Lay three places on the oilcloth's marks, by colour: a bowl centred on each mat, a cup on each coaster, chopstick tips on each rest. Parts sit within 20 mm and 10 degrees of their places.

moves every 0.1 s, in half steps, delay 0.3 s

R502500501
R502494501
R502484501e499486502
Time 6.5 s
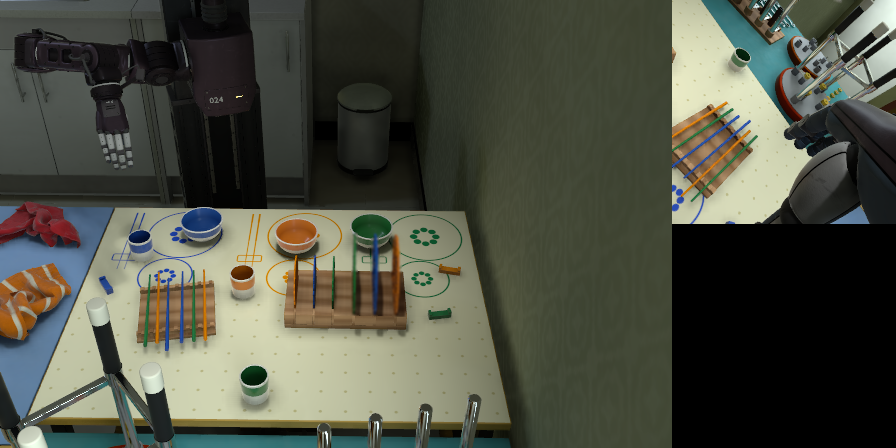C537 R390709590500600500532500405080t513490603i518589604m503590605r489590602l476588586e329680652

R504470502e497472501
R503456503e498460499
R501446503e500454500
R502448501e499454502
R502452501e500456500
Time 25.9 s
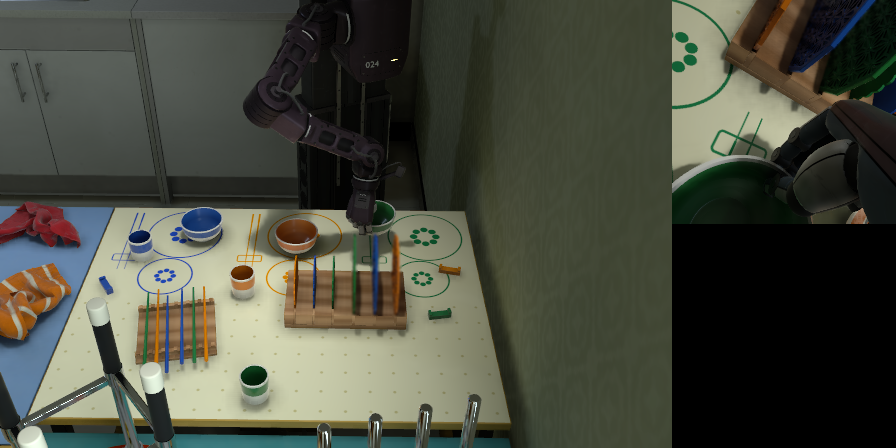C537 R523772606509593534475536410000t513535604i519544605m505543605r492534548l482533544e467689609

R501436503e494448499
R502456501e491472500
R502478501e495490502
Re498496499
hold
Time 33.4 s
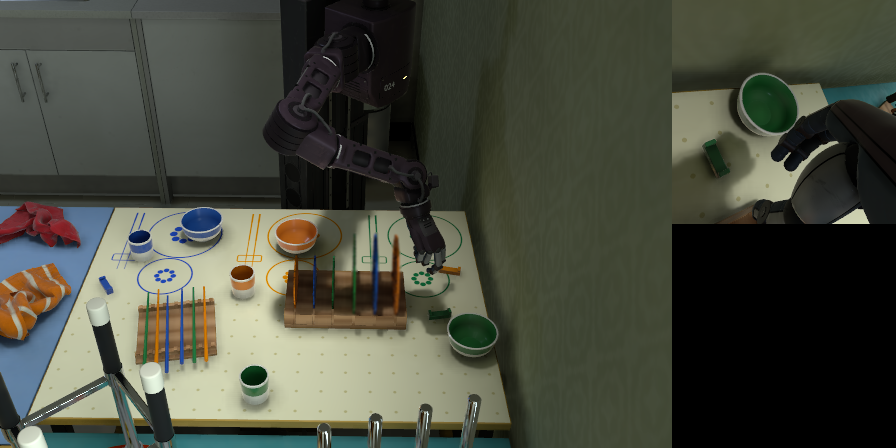C537 R551753554489599513563517424032t513517604i520561605m505562605r492534555l482532550e482676561

R536500562498426495500e518498493
R536502562498426495500e526502492
R533506558501426494500
R533514554501424494500
R531526544502424495500e551510489
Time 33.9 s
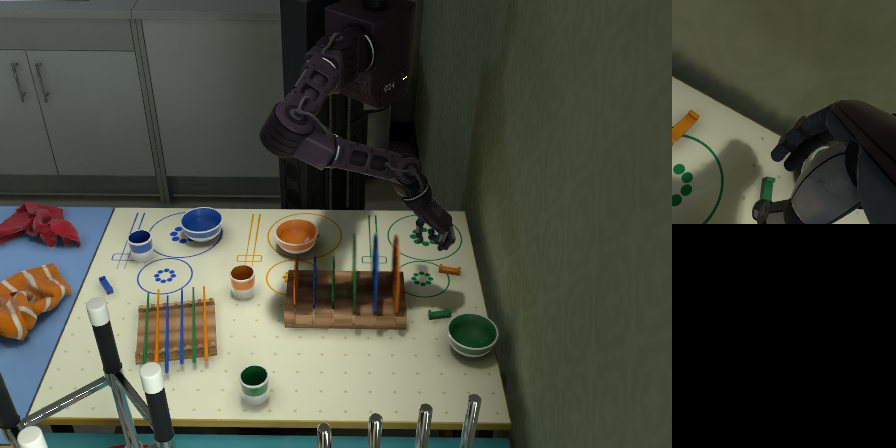C537 R557753570488599501597512481032t513517604i520561605m505562605r492534555l482532550e480678561

R527540534502424495500e552526492
R523552528502424495500e555532494
R523558523502424495500
R525560522504424495500
R524560524506426496500
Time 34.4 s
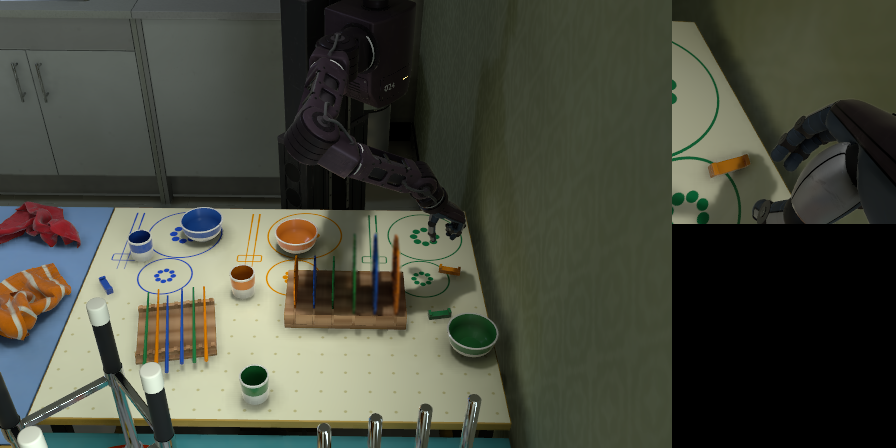C537 R565760582494600497588507547032t513517604i520561605m505562605r492534555l482532550e492680558

R521554522506430496500
R517546521504438495500
R513536515502454496500
R509524510501470498500
R504510506
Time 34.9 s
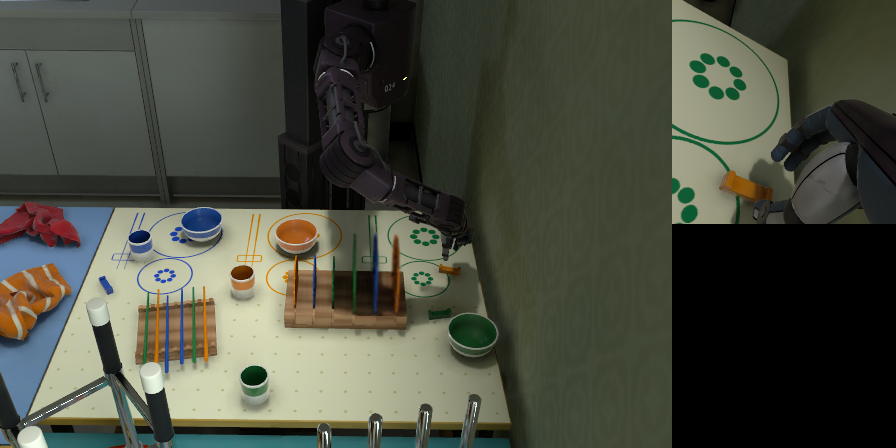C537 R571776587499600499541501591032t513517604i520561605m505562605r492534555l482532550e509694560

R501502503500496500500
hold
hold
R499498502e501492498
R499490502e503484499
R501476503e503472499
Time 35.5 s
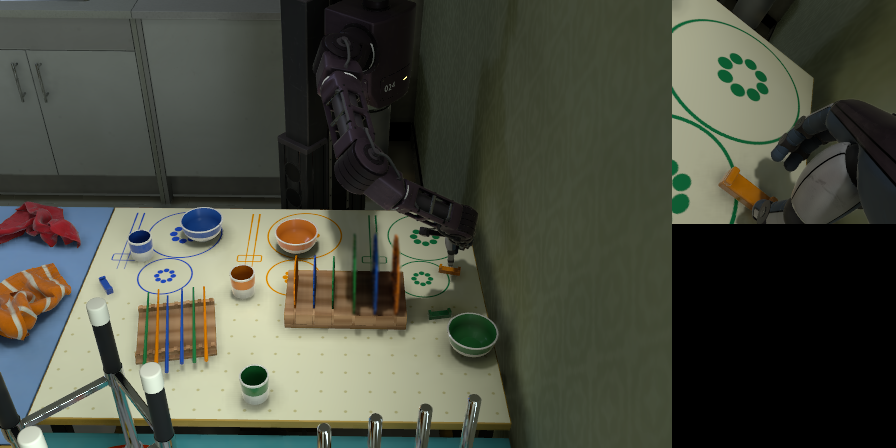C537 R573780589500600500523500597032t513517604i520561605m505562605r492534555l482532550e516700562

R501460503e498462499
R499446502e496454498
R499446502e496450498
R501452503e498454499
R501458503e500458500
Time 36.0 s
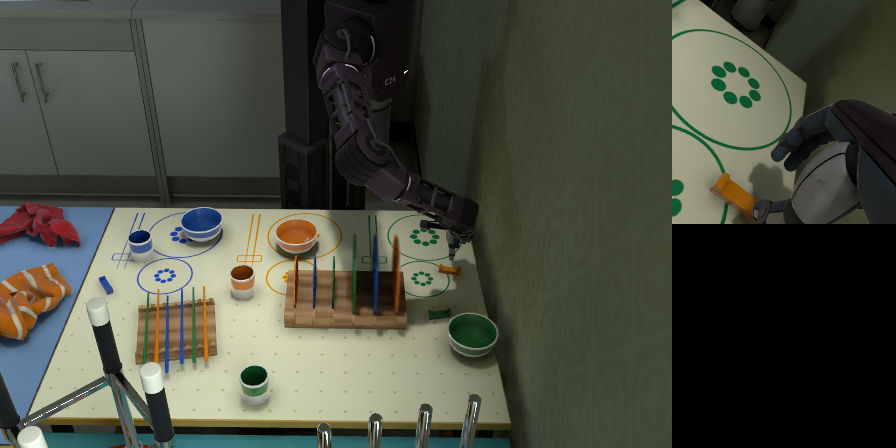C537 R573774589500600500523500597032t513517604i520561605m505562605r492534555l482532550e517694562

R499456502e500458500
R499458502e500456500
R499466502e501462503
R501480503e503476503
hold
